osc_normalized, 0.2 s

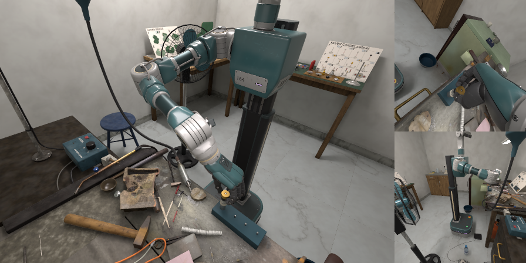R 419 166 897, 1 2 -100, -40 92 1, 16, tips 15 32 123, 21 60 124, 4 66 125, -13 60 122, -28 62 109. Base. Camera 765 334 1371, -62 -53 -58, -68 74 5

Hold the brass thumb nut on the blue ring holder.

[0.000, 0.000, 0.000, 0.000, 0.000, 0.000, 0.99, 0.000, 0.000, 0.000, 0.000, 0.000, 0.000, 0.000, 0.000, 0.000, 0.000, 0.000, 0.000, 0.000, 0.000, 0.000, 0.000, 0.000, 0.000]
